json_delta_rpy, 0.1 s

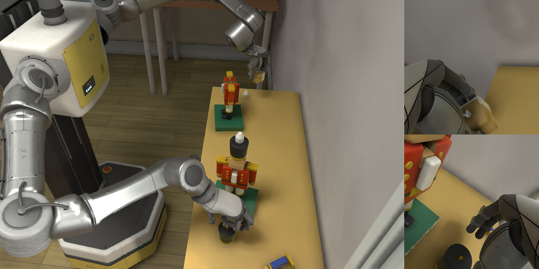R 647 -343 87, 0 1 -100, 100 1 0, 67, tips 12 9 135, 26 92 136, 7 92 136, -11 44 71. L 660 308 144, 1 1 -100, -59 -81 -1, 38, tips 14 -24 134, 26 -78 136, 7 -78 135, -11 -46 60. Base. Camera 689 -834 899, -16 70 -70, 98 21 -1

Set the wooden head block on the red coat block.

{"left": {"position": {"x": -7.0, "y": -10.7, "z": 16.8}, "rotation": {"roll": 0.0, "pitch": 0.1, "yaw": -4.2}, "grip": 0.22}}
